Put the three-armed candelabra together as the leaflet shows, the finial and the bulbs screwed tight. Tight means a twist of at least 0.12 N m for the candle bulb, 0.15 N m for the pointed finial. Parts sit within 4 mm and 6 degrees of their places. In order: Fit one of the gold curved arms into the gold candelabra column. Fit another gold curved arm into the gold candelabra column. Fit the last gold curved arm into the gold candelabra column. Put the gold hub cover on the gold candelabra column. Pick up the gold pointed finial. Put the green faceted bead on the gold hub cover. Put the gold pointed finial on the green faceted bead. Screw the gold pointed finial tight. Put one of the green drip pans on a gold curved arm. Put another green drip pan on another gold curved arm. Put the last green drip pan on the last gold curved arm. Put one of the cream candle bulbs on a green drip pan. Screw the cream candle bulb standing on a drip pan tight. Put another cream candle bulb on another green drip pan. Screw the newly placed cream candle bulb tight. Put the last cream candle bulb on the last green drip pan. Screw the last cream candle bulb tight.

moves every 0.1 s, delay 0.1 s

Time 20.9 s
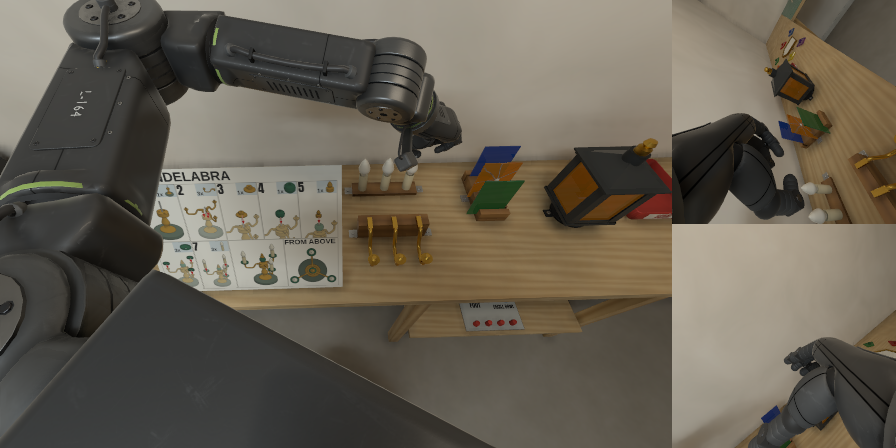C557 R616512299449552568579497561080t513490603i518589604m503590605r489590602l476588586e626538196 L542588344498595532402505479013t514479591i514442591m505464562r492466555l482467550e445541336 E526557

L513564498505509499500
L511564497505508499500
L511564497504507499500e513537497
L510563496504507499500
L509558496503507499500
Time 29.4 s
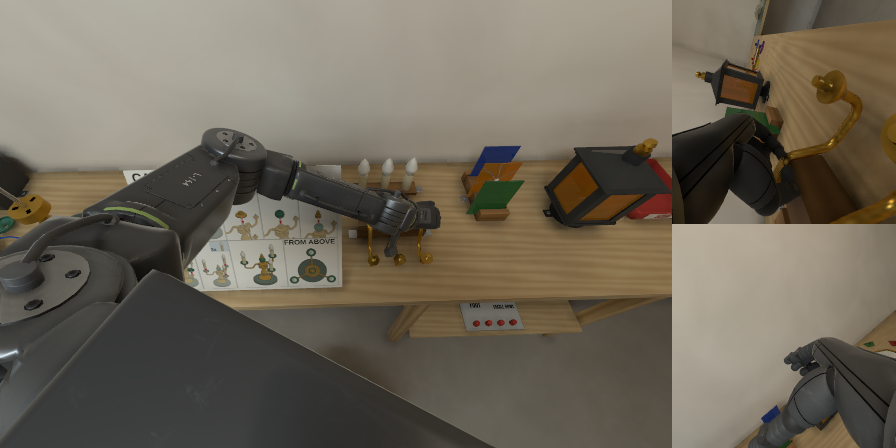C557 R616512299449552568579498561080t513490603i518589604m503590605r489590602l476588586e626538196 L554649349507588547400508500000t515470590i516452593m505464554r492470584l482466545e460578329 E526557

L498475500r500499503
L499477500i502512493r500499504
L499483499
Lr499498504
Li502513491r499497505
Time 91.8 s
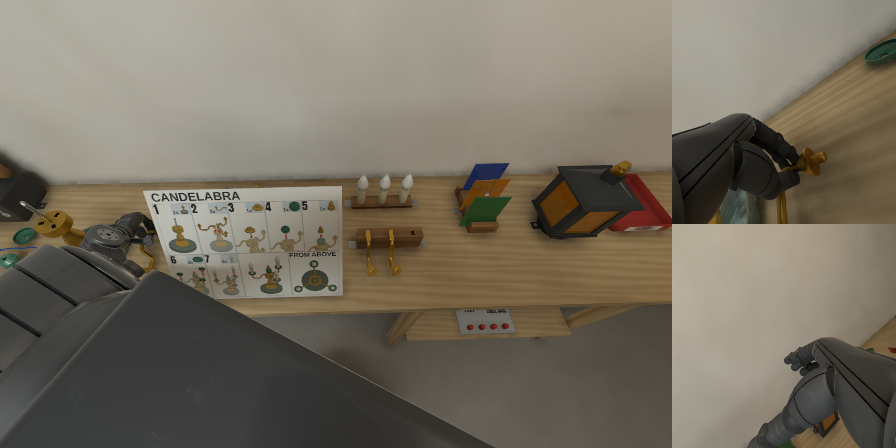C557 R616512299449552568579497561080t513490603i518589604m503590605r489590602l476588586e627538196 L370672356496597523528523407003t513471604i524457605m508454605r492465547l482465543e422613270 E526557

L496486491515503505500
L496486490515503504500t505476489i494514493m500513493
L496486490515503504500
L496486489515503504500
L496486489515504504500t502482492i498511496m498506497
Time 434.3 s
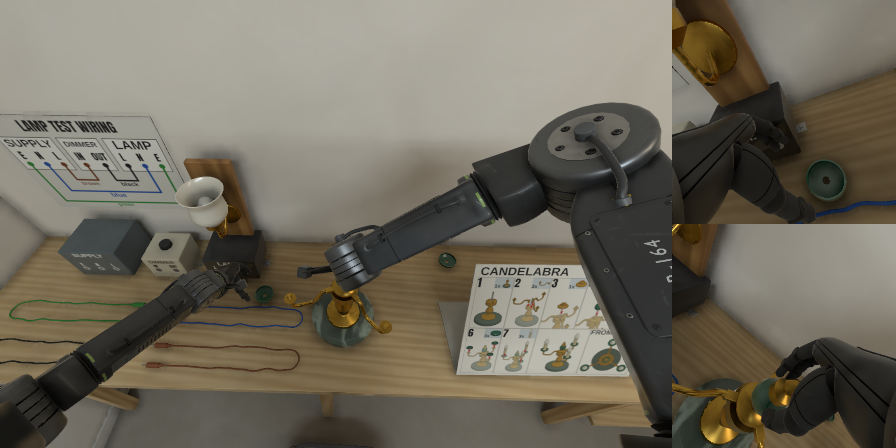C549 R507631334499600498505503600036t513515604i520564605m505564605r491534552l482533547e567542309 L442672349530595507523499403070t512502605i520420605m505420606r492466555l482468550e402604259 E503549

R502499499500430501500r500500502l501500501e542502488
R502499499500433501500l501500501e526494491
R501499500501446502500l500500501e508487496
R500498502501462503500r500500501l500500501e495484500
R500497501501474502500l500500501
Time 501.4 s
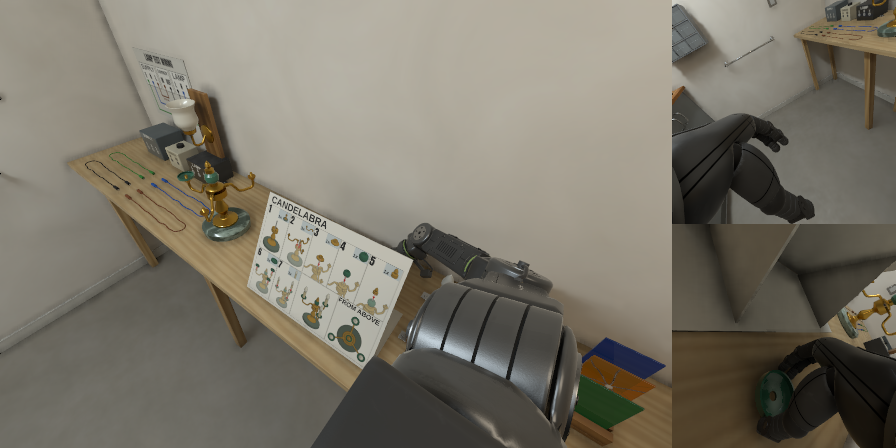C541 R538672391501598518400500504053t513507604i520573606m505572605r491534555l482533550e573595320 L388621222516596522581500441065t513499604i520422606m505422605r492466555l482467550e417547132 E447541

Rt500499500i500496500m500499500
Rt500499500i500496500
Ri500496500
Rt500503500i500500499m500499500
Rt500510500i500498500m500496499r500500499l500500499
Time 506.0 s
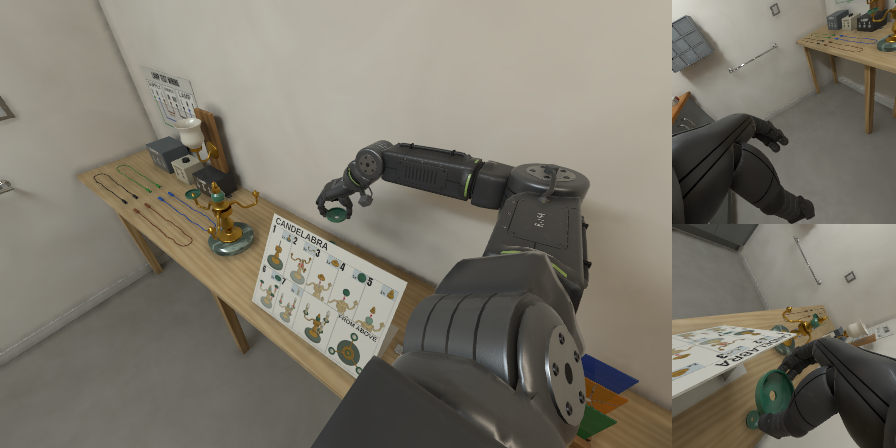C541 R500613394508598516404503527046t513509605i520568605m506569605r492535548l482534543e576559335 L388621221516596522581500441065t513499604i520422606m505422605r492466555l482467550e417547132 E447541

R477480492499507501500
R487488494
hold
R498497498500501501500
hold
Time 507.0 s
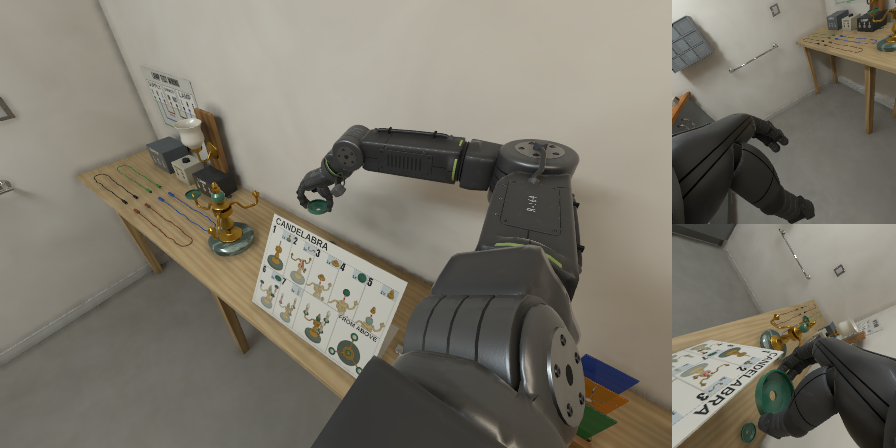C541 R490605391508599514407502536046t513509605i520568605m506569605r492535548l482534543e572553339 L388621221516596522581500441065t513499604i520422606m505422605r492466555l482467550e417547132 E447541

B523501499
B531501499
B538501498
B544500498
B548501498
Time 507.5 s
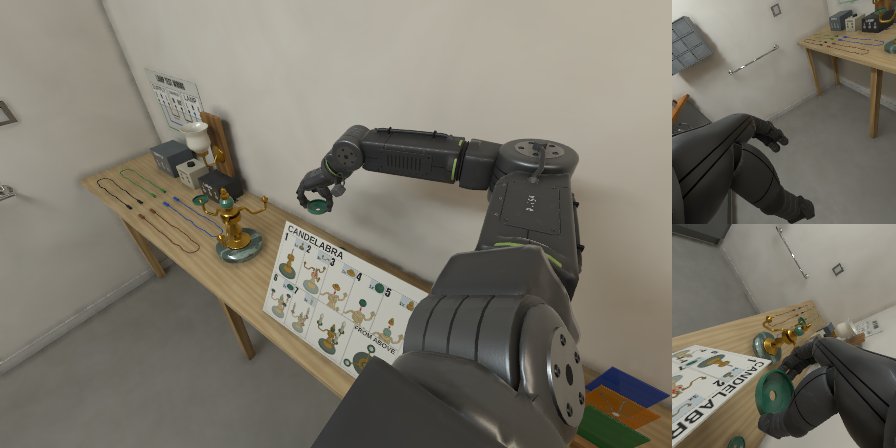C541 R490605391508599514407502536046t513509605i520568605m506569605r492535548l482534543e573553338 L388621222516596522581500441065t513499604i520422606m505422605r492466555l482467550e419547131 E447541

B553501498
R501500499 B556501497
B559501497
B560501497
B560501498
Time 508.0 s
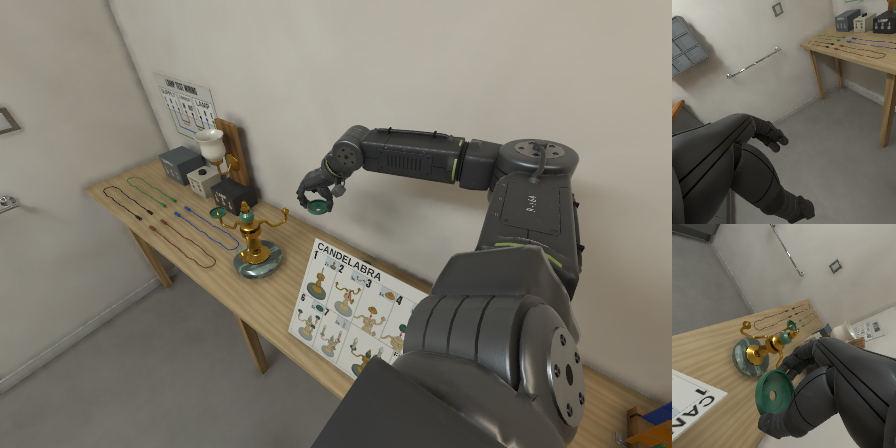C541 R490606391508599514407502536046t513509605i520568605m506569605r492535548l482534543e572553339 L388621221516596522581500441065t513499604i520422606m505422605r492466555l482467550e417547132 E447541

B558501498
B556501497
B552501497
B548501498
B543501498
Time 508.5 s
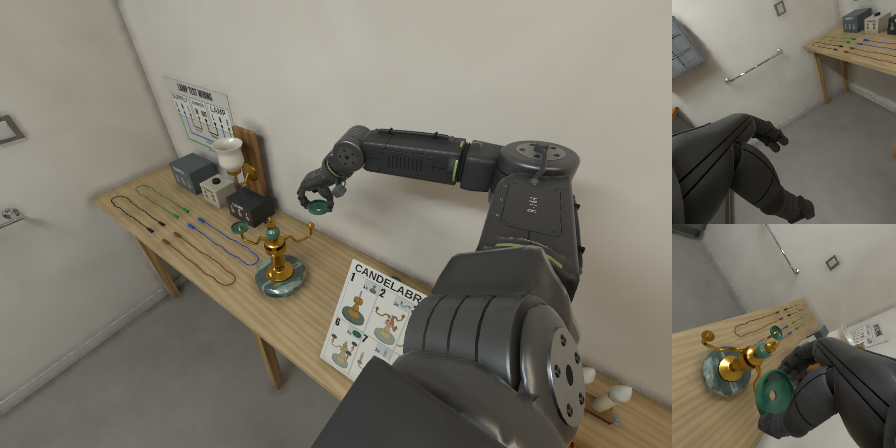C541 R491606391508599514407502536046t513509605i520568605m506569605r492535548l482534543e575553337 L388621221516596522581500441065t513499604i520422606m505422605r492466555l482467550e420546130 E447541

B537501498
B529501499
B522500499
B514500499
B506500500
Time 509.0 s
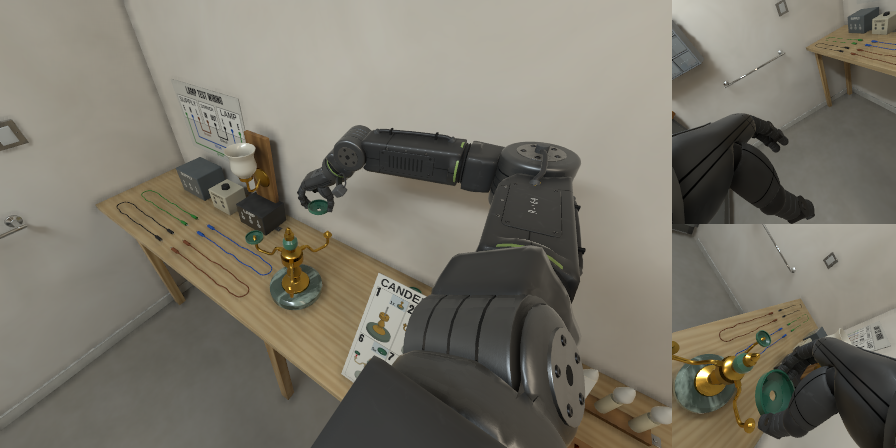C541 R491606391508599514407502536046t513509605i520568605m506569605r492535548l482534543e574554337 L389621221516596522581500441065t513499604i520422606m505422605r492466555l482467550e419546130 E447541

hold
hold
hold
hold
hold
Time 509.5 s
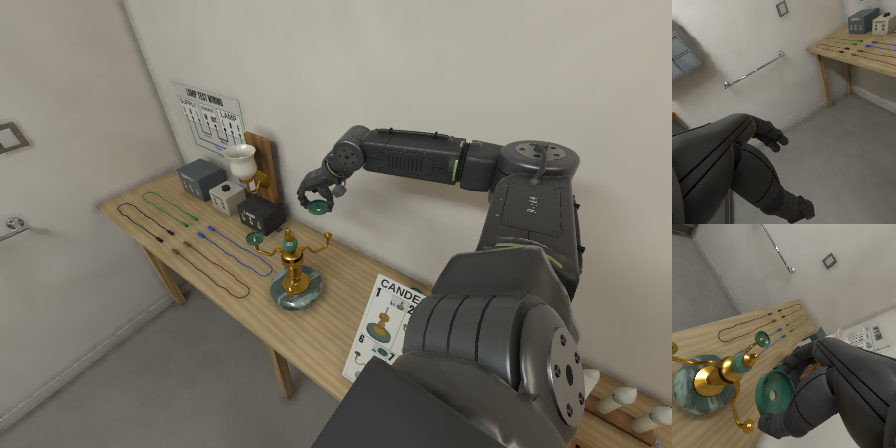C541 R490605391507599514407502536046t513509605i520568605m506569605r492535548l482534543e572553339 L388621221516596522581500441065t513499604i520422606m505422605r492466555l482467550e417546132 E447541

R500506495502500503500
R502513489504499507500
R504524480507498512500
R504533474509498516500
R499543468510498517500
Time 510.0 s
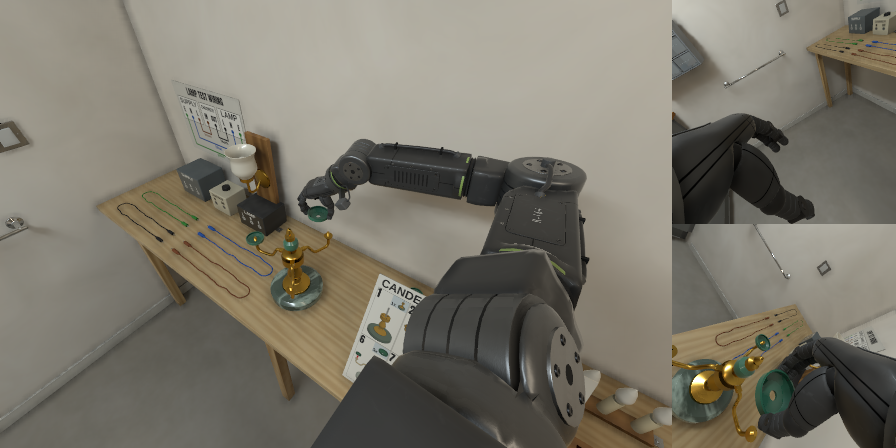C541 R491609389502598518406495535046t513509605i520568605m506569605r492535548l482534543e576558336 L388621221516596522581500441065t513499604i520422606m505422605r492466555l482467550e418546132 E447541

R492547465508498515500
R481543468503499507500
R473535474497501497500e481512512
R468528481493503490500e469516519
R466524485492505485500
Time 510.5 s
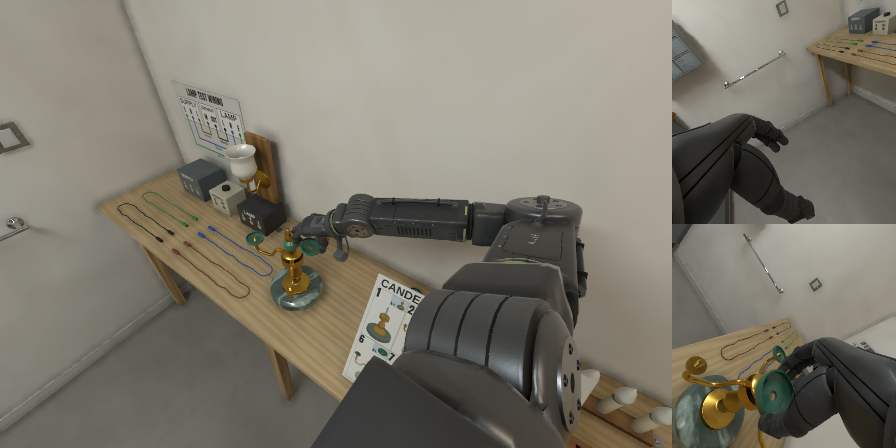C541 R484628376489596524408481533046t513509605i520568605m506569605r492535548l482534543e579571331 L388621221516596522581500441065t513499604i520422606m505422605r492466555l482467550e417547132 E447541

R466521487492504485500
R470516488493503487500
R478510489494501490500
R488505493
hold
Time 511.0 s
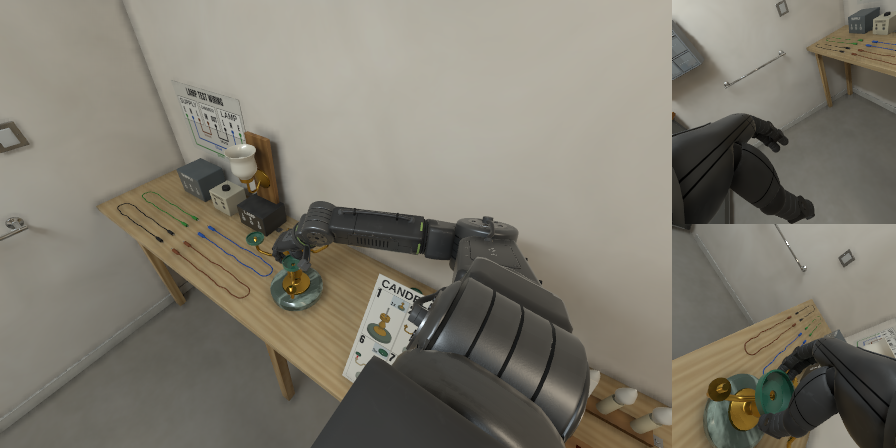C541 R474636372507599515408500539046t513509605i520568605m506569605r492535548l482534543e564585335 L388621221516596522581500441065t513499604i520422606m505422605r492466555l482467550e417547132 E447541

hold
hold
hold
R500503493
R500508486
R500512480
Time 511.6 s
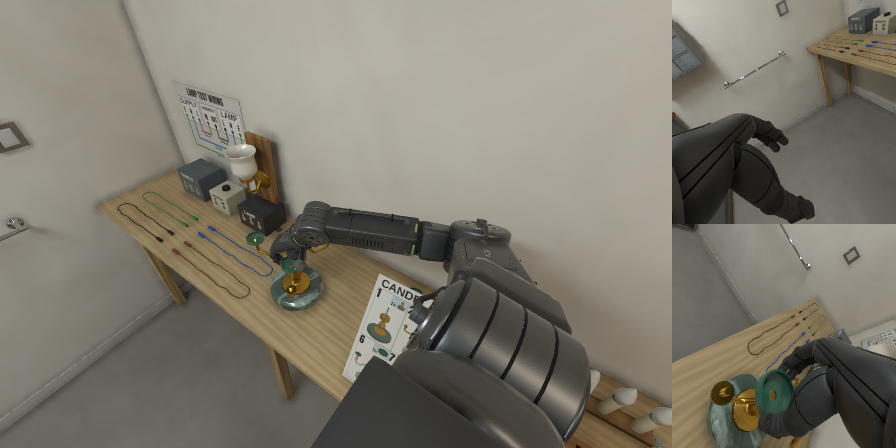C541 R473636371509599514408503539046t513509605i520568605m506569605r492535548l482534543e562586335 L388621221516596522581500441065t513499604i520422606m505422605r492466555l482467550e417547132 E447541

R500514477500501501500
R500514479
R500514484i500493500m499492500r500501499l500501499
R500512490
R501511495
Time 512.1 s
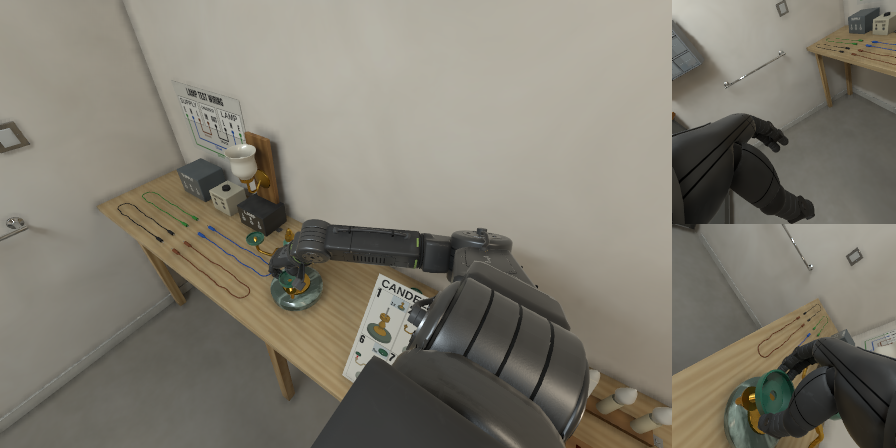C541 R473642363508599514408502540046t513509605i520568605m506569605r492535548l482534543e563590332 L388621221516596522581500441065t513499604i520422606m505422605r492466555l482467550e417547132 E447541

R501509498
R501508499
R501507499
R501507499501500500500
R501507500
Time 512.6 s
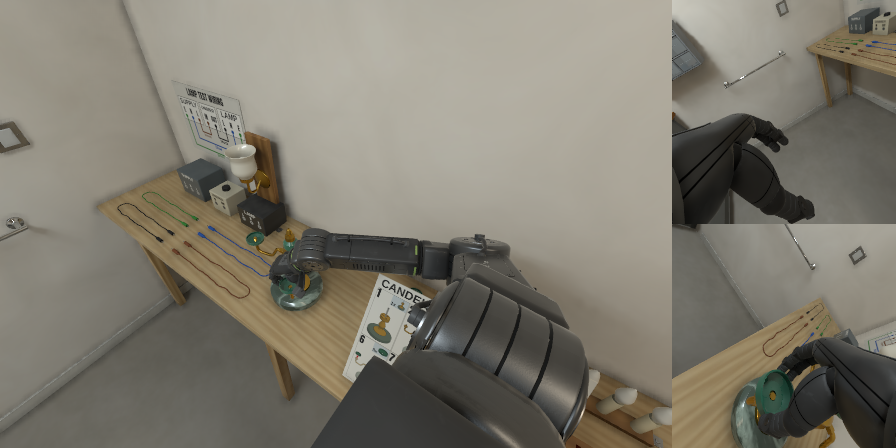C541 R473646362509599514408502540046t513509605i520568606m505569606r492536547l482535542e563592331 L388621221516596522581500441065t513499604i520422606m505422605r492466555l482467550e417547132 E447541

R500507500
hold
hold
hold
hold
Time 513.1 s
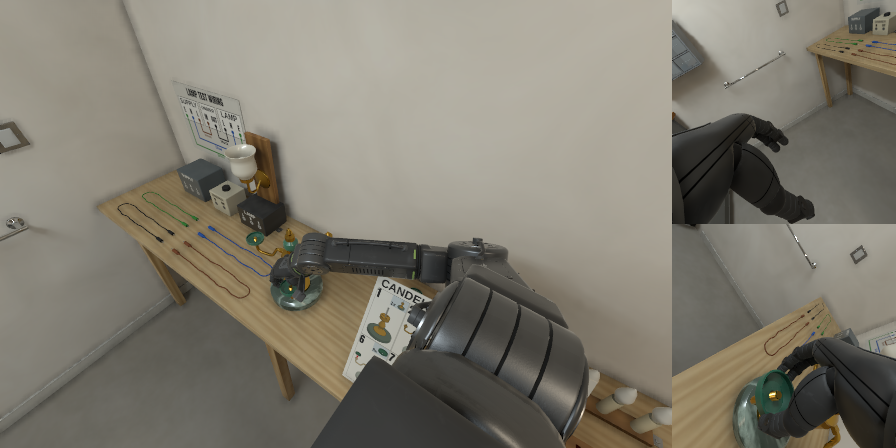C541 R472648362509599514408502540046t513509605i520568606m505569606r492536547l482535542e562593330 L388621221516596522581500441065t513499604i520422606m505422605r492466555l482467550e417547132 E447541

Rt500508499i500496500m500496499
Rt500501500i500501500m500500501
Rt500499500m500501500
Rt500499500i500502500m500502500
Rt500499500i500502500m500503499
Rt500498500i500503500m500503500
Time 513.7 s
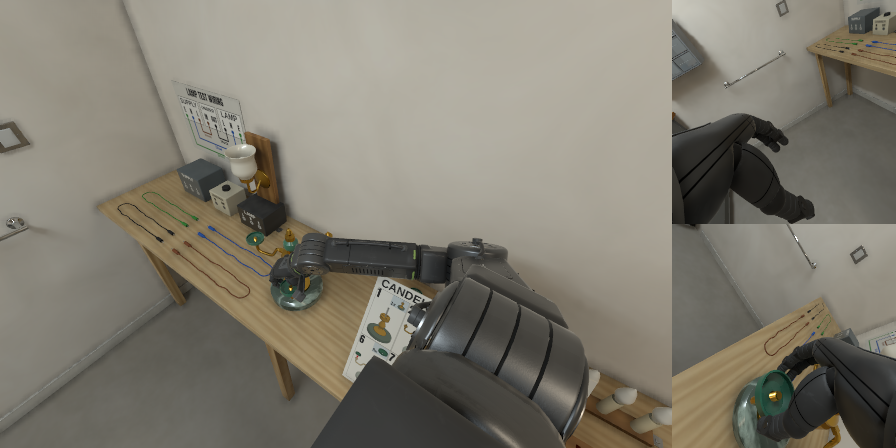C541 R472648362509599514408502540051t513507604i520570606m505570606r492536547l482535542e562593330 L388621221516596522581500441065t513499604i520422606m505422605r492466555l482467550e417547132 E447541

Rt500492500i500508500m500509500r500500502l500499503
Rt500490500i500510500m500509500r500499503
Rt500493500m500507499r500498506l501498505
Rt500498500l500499502
R501495499r500500503
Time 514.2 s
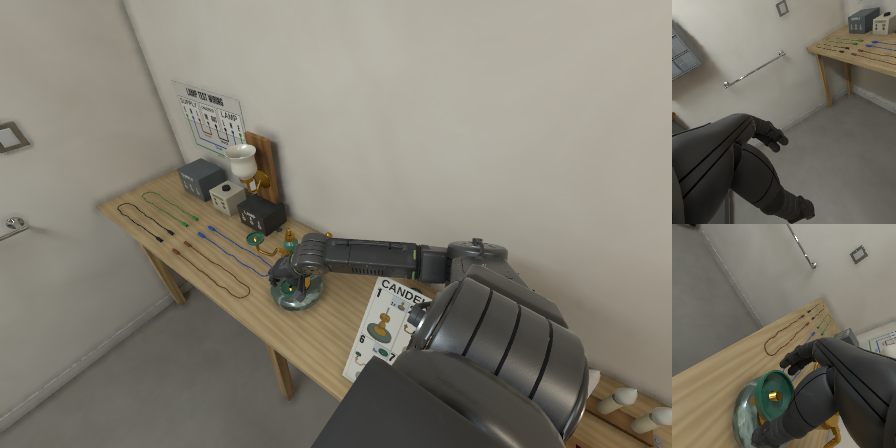C541 R472648362509599514408502540070t513497604i520580606m505580606r492534551l482533547e562593330 L388621221516596522581500441065t513499604i520422606m505422605r492466555l482467550e417547132 E447541

R500488498r500500502l500500501
R499476496r500500502
R499465494
R506457496500499500500l500500501
R520455502501498498500r500500501l500500501
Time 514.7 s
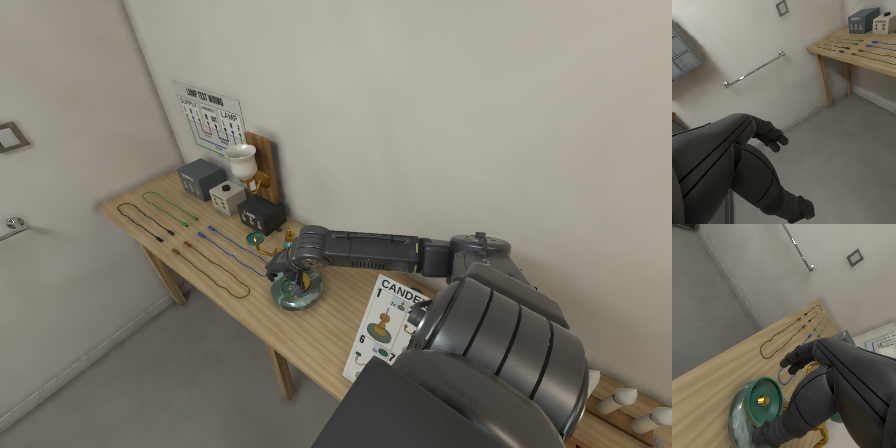C541 R472640361508599515408502540070t513498605i520581606m505581605r492534555l482533548e563591332 L388621221516596522581500441065t513499604i520422606m505422605r492466555l482467550e417547132 E447541

R533461508501497497500l501500502
R540472512501497497500
R541481515502497497500e516396517
R539487514502496497500e492368520
R548489517501496497500e482369510
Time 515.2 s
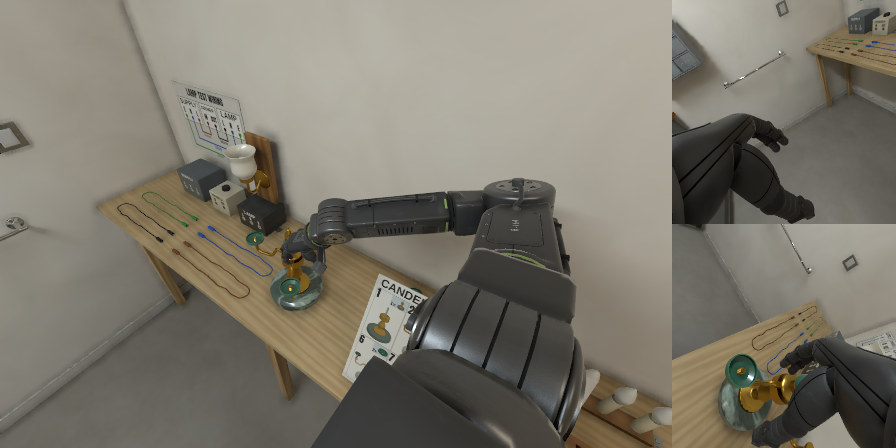C541 R484628365511598518407504536070t513498605i520581606m505581605r492534556l483533550e572567337 L388621221516596522581500441065t513499604i520422606m505422605r492466555l482467550e417547132 E447541

R557491518500496496500
R565494521499499497500
R570499524
R571507524499504500500
R568513523498505501500
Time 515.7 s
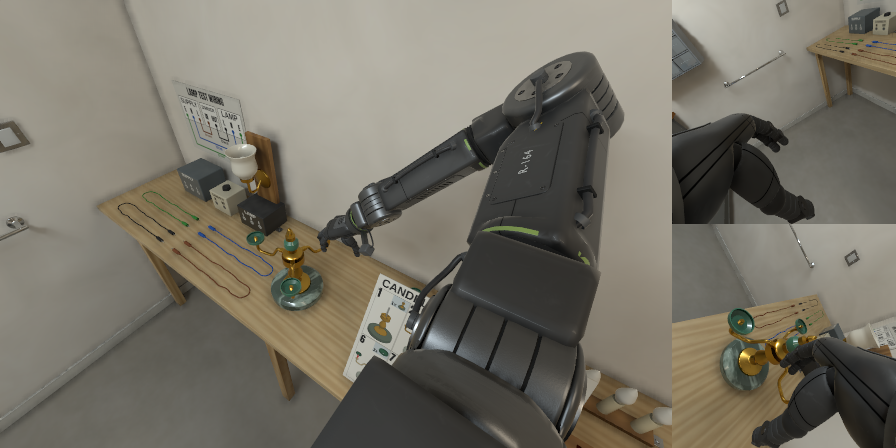C541 R508626374513597519406506534070t513498605i520581606m505581605r492534556l483533550e569528337 L388621221516596522581500441065t513499604i520422606m505422605r492466555l482467550e418547132 E447541

R565519522498506502500
R561521520497507503500
R556521518498507503500
R550519516498507502500
R540515512499505502500
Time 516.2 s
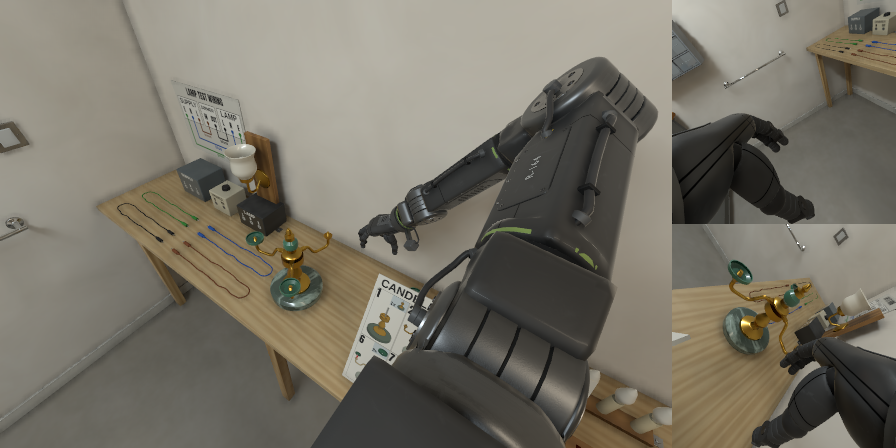C541 R530632382511598515409504541070t513498605i520581606m505581605r492534556l483533550e574528333 L388621221516596522581500441065t513499604i520422606m505422605r492466555l482467550e417547132 E447541

R530512509499504501500
R519506505
hold
hold
hold
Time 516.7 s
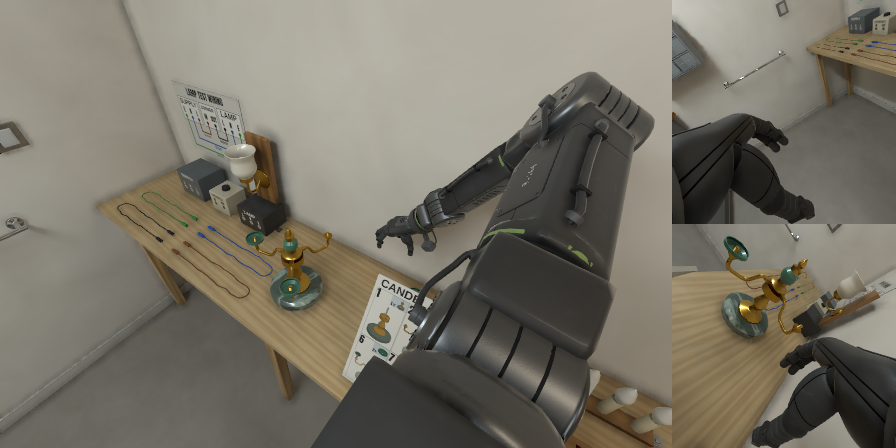C541 R542637386510599512411503545070t513498605i520581606m505581605r492534556l483533550e575532333 L388621221516596522581500441065t513499604i520422606m505422605r492466555l482467550e417547132 E447541

hold
R504506499500502501500
R509514500499504501500
R515525500499507502500
R520534500499510502500
R525542500499512502500
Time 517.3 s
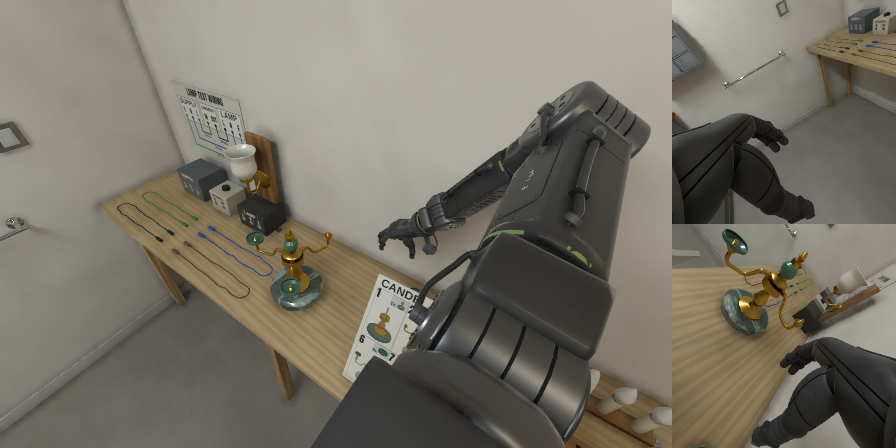C541 R543640386510599512412503548070t513498605i520581606m505581605r492534556l483533550e576535334 L388621221516596522581500441065t513499604i520422606m505422605r492466555l482467550e417547132 E447541

R527547500498513502500
R529550500498513503500
R529550500499514503500
R529550500499513502500
R527549501499513502500
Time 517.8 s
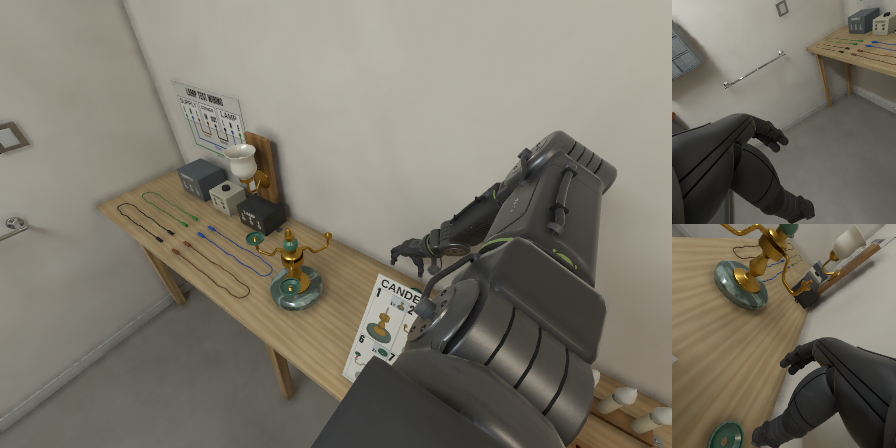C541 R554660386507600507422501563070t513498605i520581606m505581605r492534556l483533550e577551335 L388621221516596522581500441065t513499604i520422606m505422605r492466555l482467550e417547132 E447541

R522547501499510501500
R517545501500508501500
R512542501
R507539501
R504533501
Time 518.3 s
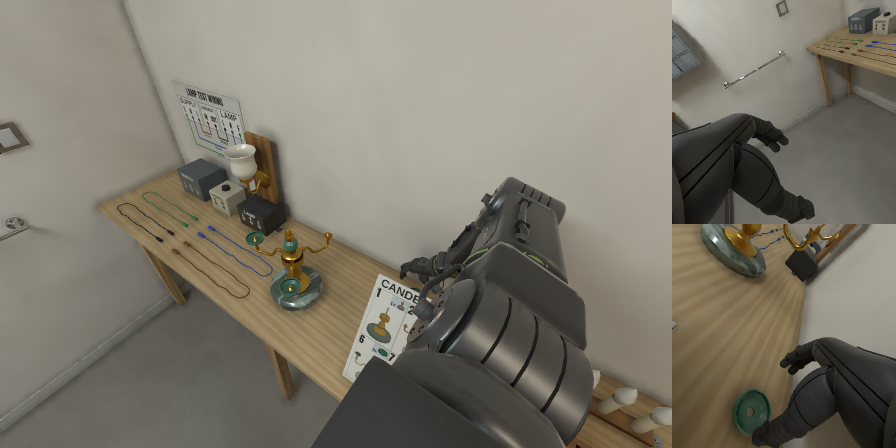C541 R562679387505600504432500573070t513498605i520581606m505581605r492534556l483533550e572570336 L388621221516596522581500441065t513499604i520422606m505422605r492466555l482467550e417547132 E447541

R502528500
R502522500
R502517500
R502511499
hold
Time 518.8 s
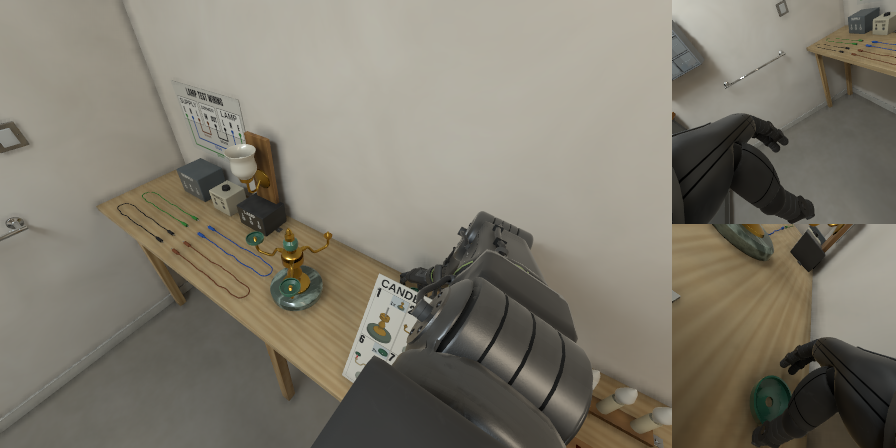C541 R563689387505600505432500573070t513498605i520581606m505581605r492534556l483533550e566584334 L388621221516596522581500441065t513499604i520422606m505422605r492466555l482467550e417547132 E447541

hold
hold
hold
Rt500503500i500499500m500497500
Rt500505500i500496500m500495500
Rm500495500
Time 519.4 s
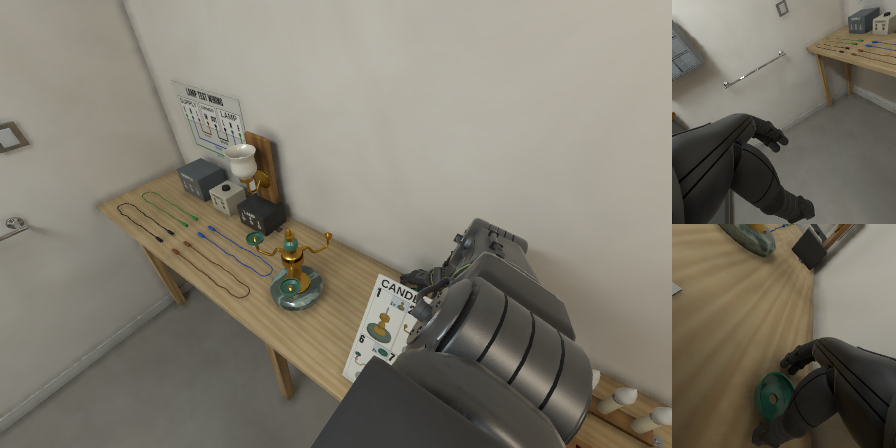C541 R564692388505600505432500573068t513499605i520580606m505580605r492534556l483533550e566586333 L388621221516596522581500441065t513499604i520422606m505422605r492466555l482467550e417547132 E447541

Rt499504500i500497500m500495500
Rt499504500i500497500m500495500
Rt500504500i500497500m500495500
Rt500504500i500497500m500495500
Rt500504500i500497500m500495500
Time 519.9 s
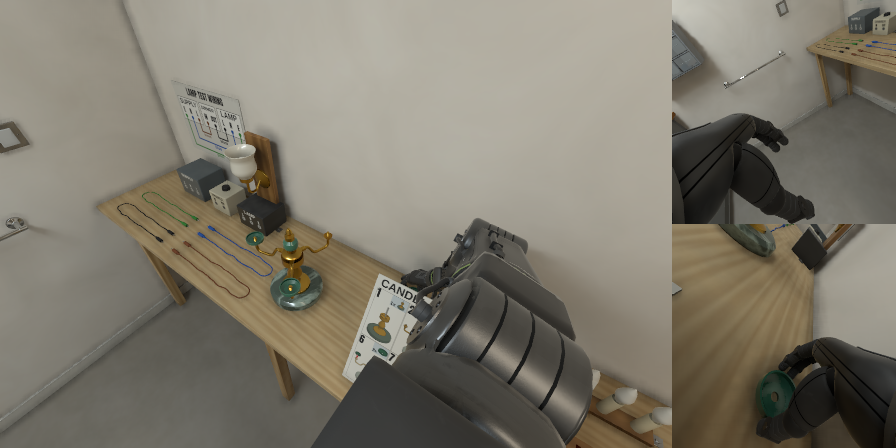C541 R564692388505600505432500573055t513506605i520575606m505572605r492534556l483533550e566586333 L388621221516596522581500441065t513499604i520422606m505422605r492466555l482467550e417547132 E447541

Rt500504500i500497500m500495500
Rt500499500i500496500m501500500
Rm500501500
Ri500496500
Ri500496500
Ri500496500
Ri500495500
Rt500506500i499498499m500497499
Rt501513499i499497499m500494499r500500498l500500498
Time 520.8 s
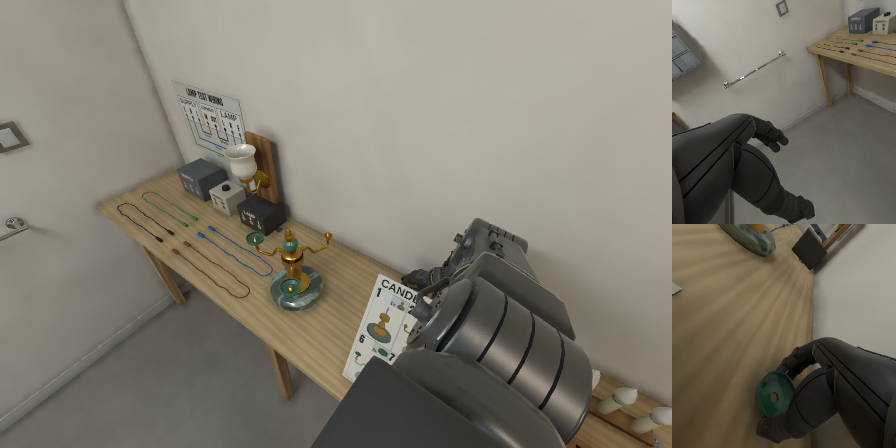C541 R564692388505600505432500573051t512505605i520567606m505571606r492534556l483533550e566586333 L388621221516596522581500441065t513499604i520422606m505422605r492466555l482467550e417547132 E447541

Rt501518499i499495499m500492499
R500498499t501515499i499493499r500500497
R500491499t501516498i499490499m500491498l500500498
R500482500r500500498
R501471500r500500498l500500498
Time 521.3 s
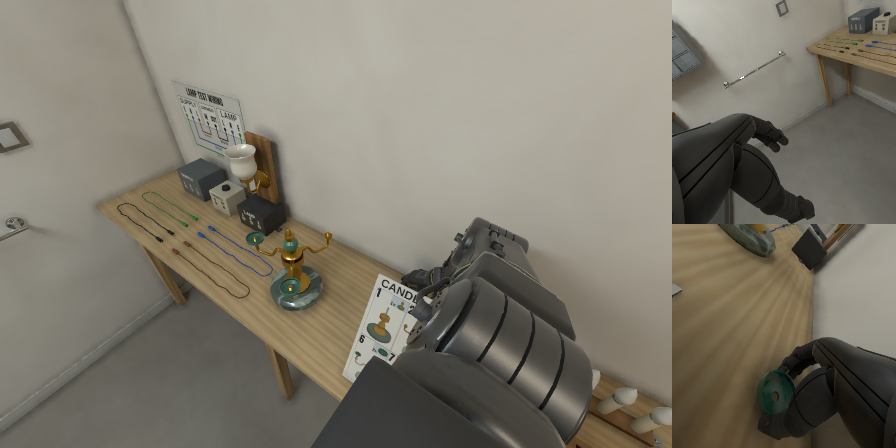C541 R564691387505600505432500573047t513508605i520567605m505569605r492534553l482533548e566585333 L388621221516596522581500441065t513499604i520422606m505422605r492466555l482467550e417547132 E447541

R501464499r500500498l500500498
R500464498
R500470498i499492499r500500498l500501498
R500480499
R500489499r500500498
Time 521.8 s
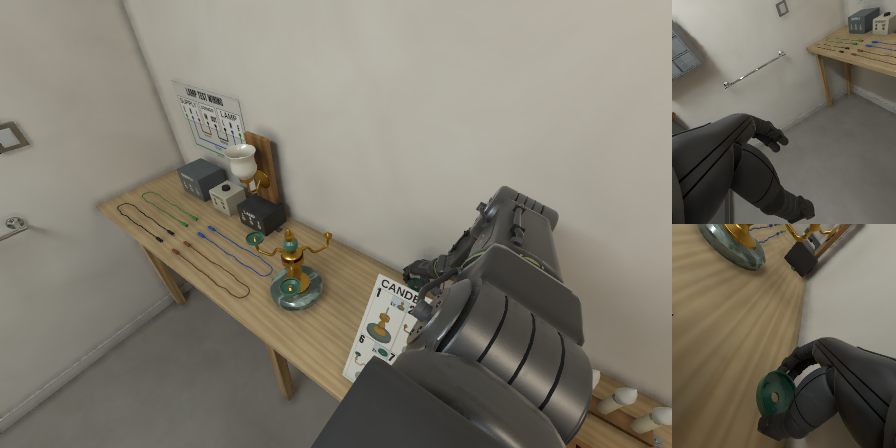C541 R564679388506600505432500574046t513508604i520566605m505568605r492534550l482533545e572570336 L388621221516596522581500441065t513499604i520422606m505422605r492466555l482467550e417547132 E447541

hold
hold
Rt500516498r500501499l500501499
hold
R499496499
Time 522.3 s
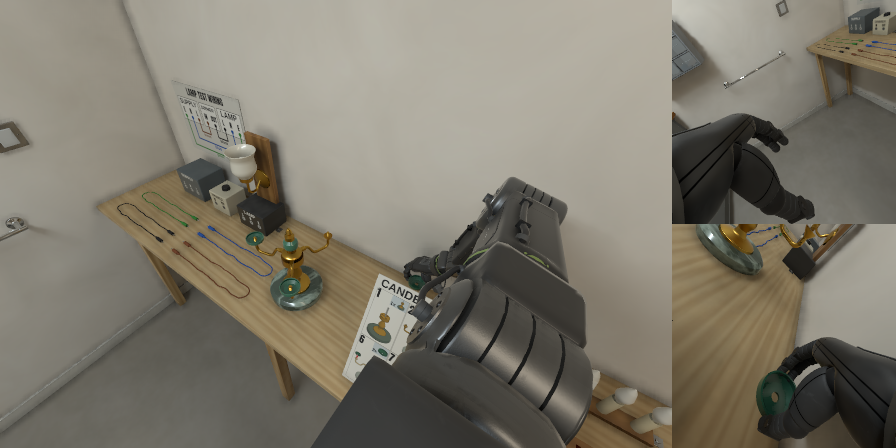C541 R564677388505600505432500573046t513508604i520566605m505568605r492534548l482534544e573568336 L388621221516596522581500441065t513499604i520422606m505422605r492466555l482467550e417547132 E447541

R497489498499500500500
R493479497499499499500m500492499r499501499
R489468496499499498500
R484457494498499497500
R480447492498498496500
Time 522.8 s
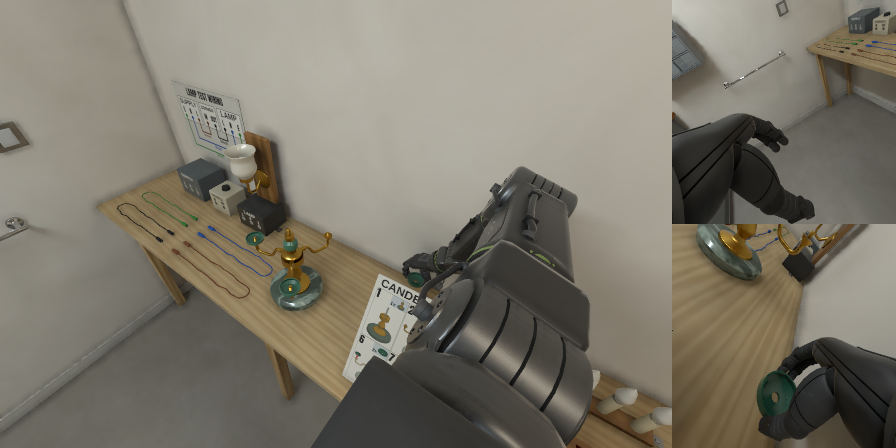C541 R562671387506600504432501573046t512508604i520566605m505568605r491535547l482535543e574562336 L388621221516596522581500441065t513499604i520422606m505422605r492466555l482467550e417547132 E447541

R476438491497498496500
R472433491497498496500
R465433494498499497500
R457437499500499498500
R448447507502500501500t502516498r500501500
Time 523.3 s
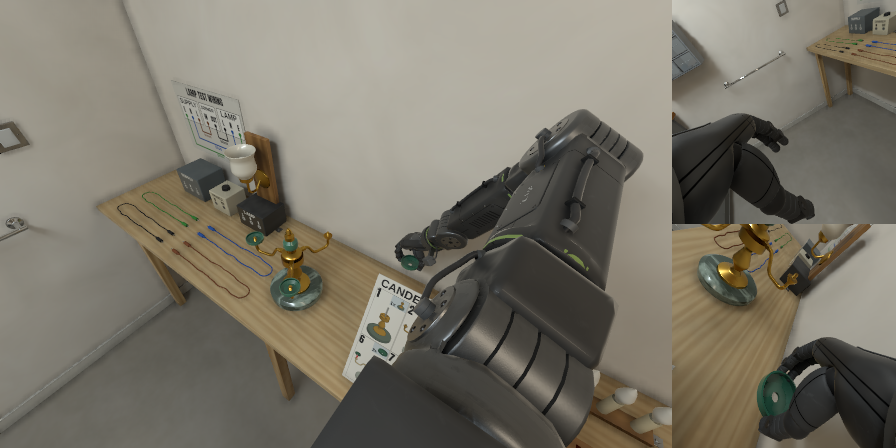C541 R552648385512599501431507572046t512508604i520566605m505568605r491535547l482535543e579540333 L388621221516596522581500441065t513499604i520422606m505422605r492466555l482467550e417547132 E447541

R441460515504501505500
R436474522506503508500
R435486528508504510500
R435493533508504510500
R437498537508504509500
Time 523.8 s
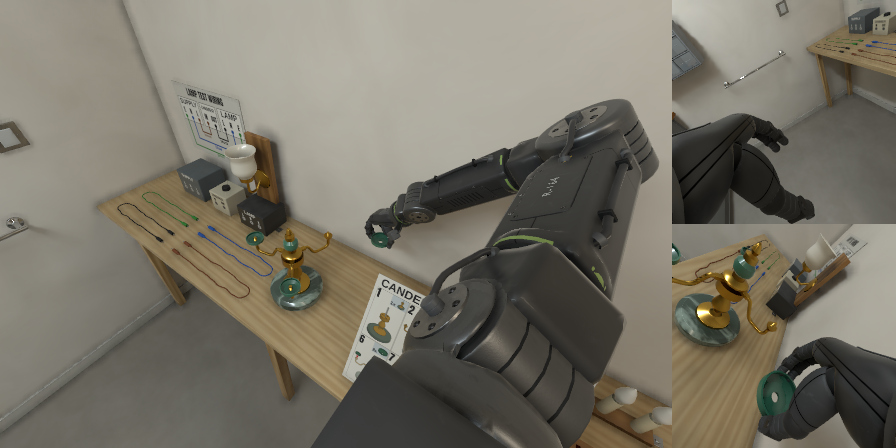C541 R529633391506600506432500574046t512508604i520566605m505568605r491536547l482535543e581540332 L388621221516596522581500441065t513499604i520422606m505422605r492466555l482467550e417547132 E447541

R441501540505505506500
R447504542502505503500
R455505543498505500500
R464506541494504497500
R473506536493503495500
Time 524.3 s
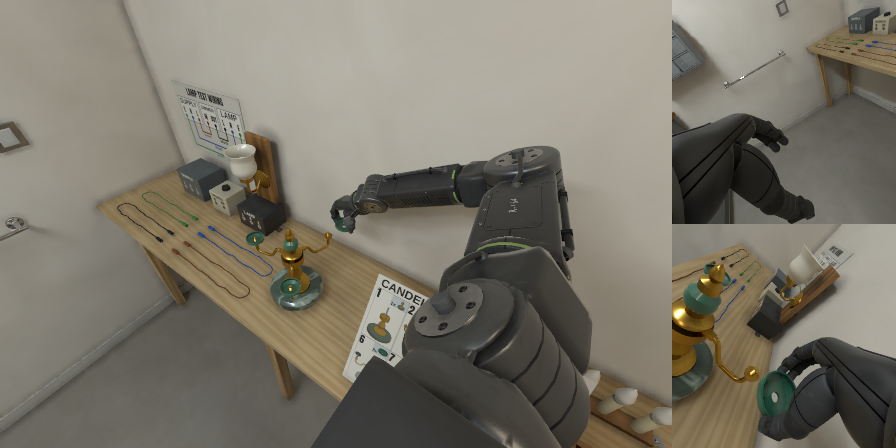C541 R505633407500599511437491578046t512508604i520566605m505568605r491536547l482535543e570558340 L388621221516596522581500441065t513499604i520422606m505422605r492466555l482467550e417547132 E447541

R481506529492502495500
R489504519494501496500
R495502510
hold
hold
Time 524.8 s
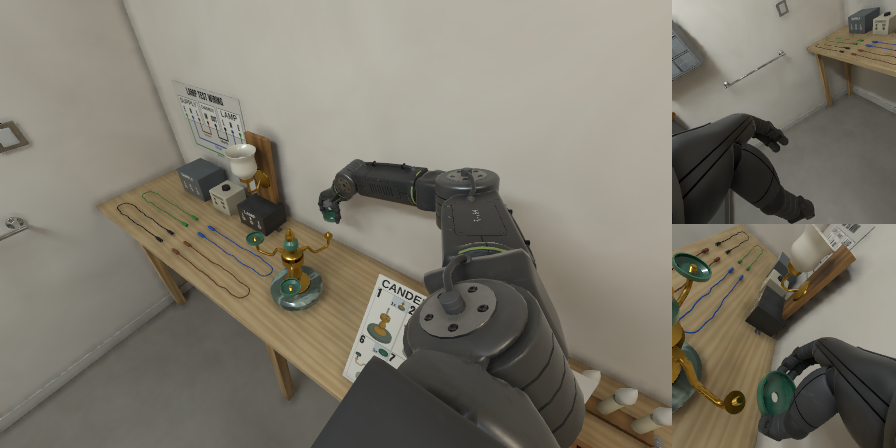C541 R498636418506600501440503580046t512508604i520566605m505568605r491536547l482535543e555568345 L388621221516596522581500441065t513499604i520422606m505422605r492466555l482467550e418546131 E447541

hold
hold
R498504494501500499500
R495509489502501499500
R494514485503501498500
